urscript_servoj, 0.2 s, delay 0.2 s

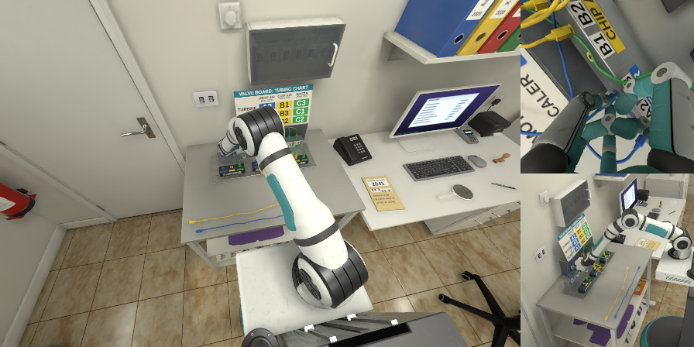R joints -19 57 86 -97 29 24, 798 130 959, 70 -26 -66, 21 96 -16, 14, tips 0 -3 144, 26 -8 108, 16 21 108, -5 15 146, 20 7 93. Torso joints 795. Base. Camera 15 174 1732, 58 -12 -81, -20 -98 0
servoj([-0.3351, 0.9865, 1.5015, -1.6928, 0.5048, 0.4272])
rq_move(232)
set_thumb([0.000, -0.003, 0.144])
set_index([0.026, -0.008, 0.108])
set_middle([0.016, 0.021, 0.108])
set_ring([-0.005, 0.015, 0.146])
set_little([0.020, 0.007, 0.093])
set_torso([0.795])
set_base([0.000, 0.000, 0.0000])

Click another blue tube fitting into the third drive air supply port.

servoj([-0.3507, 1.0139, 1.4622, -1.6083, 0.5485, 0.3890])
rq_move(236)
set_thumb([0.000, 0.012, 0.132])
set_index([0.026, -0.008, 0.109])
set_middle([0.016, 0.022, 0.108])
set_ring([0.001, -0.002, 0.136])
set_little([0.020, 0.007, 0.094])
set_base([0.000, 0.000, -0.0001])
